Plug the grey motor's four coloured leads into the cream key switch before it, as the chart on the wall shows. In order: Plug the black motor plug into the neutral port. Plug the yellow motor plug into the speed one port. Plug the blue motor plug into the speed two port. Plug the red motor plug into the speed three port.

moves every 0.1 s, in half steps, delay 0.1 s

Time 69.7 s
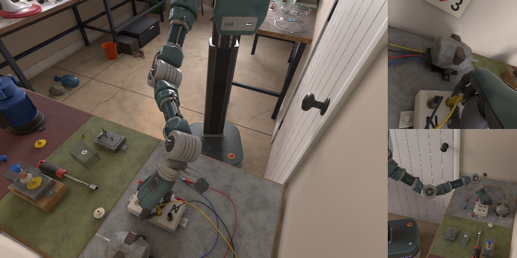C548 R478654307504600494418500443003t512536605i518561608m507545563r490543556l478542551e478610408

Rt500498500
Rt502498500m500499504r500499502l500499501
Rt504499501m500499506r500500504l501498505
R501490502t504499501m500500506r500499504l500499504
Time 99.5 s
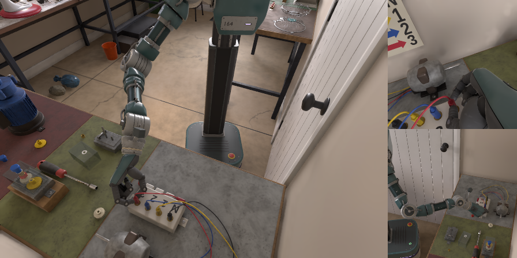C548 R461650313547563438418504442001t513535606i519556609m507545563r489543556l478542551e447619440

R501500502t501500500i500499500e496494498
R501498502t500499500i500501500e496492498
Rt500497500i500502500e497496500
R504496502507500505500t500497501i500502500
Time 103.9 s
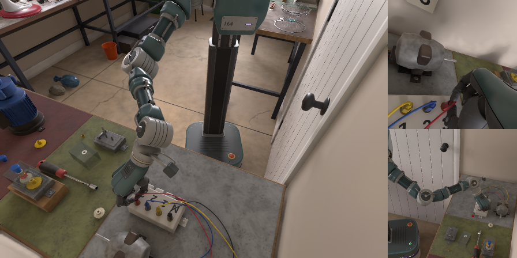C548 R460649314504600494418500442000t517536606i519554608m506544563r490542557l478542551e458603414

R501490507t500493501i498510500m500501507r500499507l501497505
R493484516t500491501i498513500m500499510r500499505l501498507
R489480527493500495500t500492502r500500503
R487476538483500488500t500496500r500500502l500500504
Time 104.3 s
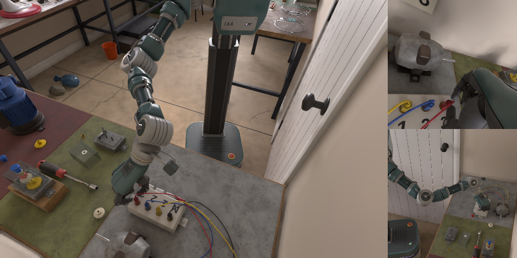C548 R460648316504600494418500442008t517531607i518563608m506544570r490540562l479539556e456603415

R498468548475500482500i500501500r500500502l500500502
R510462551472500479500r500500502
R523460551472500479500r500500502e447506568
R530460550471500480500r500500502
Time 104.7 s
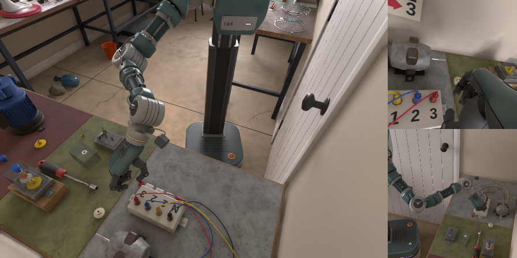C548 R459642324515597479418500442014t517527607i517567608m506544574r490540564l479539560e445606427

R530462547471500480500
R531466545472500479500
R526470538472500479500
R522474534471500480500
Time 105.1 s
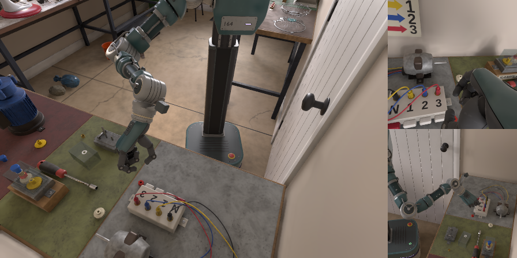C548 R466634332528587460418500443014t517527607i517567608m506543574r490540566l479539560e437607441

R517482525476500483500
hold
R505496503
hold
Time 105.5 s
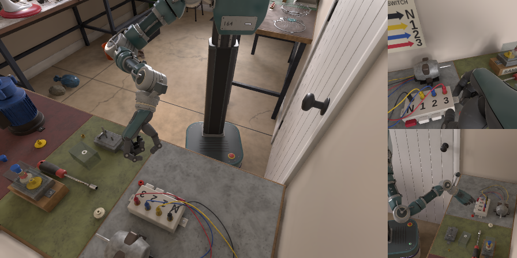C548 R469629337537577447418500443014t517527607i517567608m506543574r490540566l479539560e434608449

hold
hold
hold
hold
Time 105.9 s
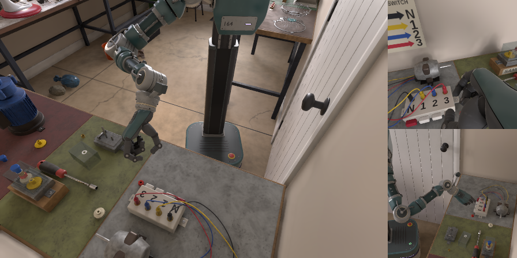C548 R469630337537577447418500443014t517527607i517567608m506543574r490540566l479539560e434608449

hold
hold
R501498502
hold
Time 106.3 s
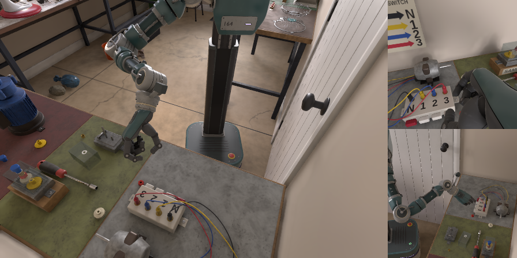C548 R469630337537577447418500443014t517527607i517567608m506543574r490540566l479539560e434608449

done
